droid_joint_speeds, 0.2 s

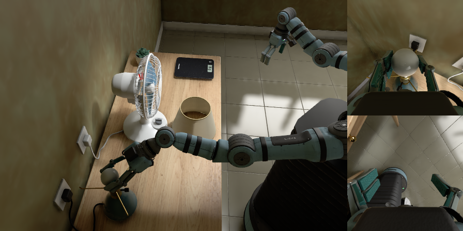R joints 69 0 46 0 -115 0, 553 -212 158, 0 0 -100, 0 -100 0, 120. L joints 60 47 32 -23 -52 51, 455 784 225, 20 87 -45, 98 -22 0, 58. Torso joints 282. Camera 0 880 1047, 50 -40 -77, -63 -78 0

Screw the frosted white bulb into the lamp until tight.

[0.01, 0.00, -0.02, 0.00, 0.01, 0.00, 0.00, -0.19, 0.42, 0.35, 1.64, -0.11, -1.43, 0.54, 0.000]
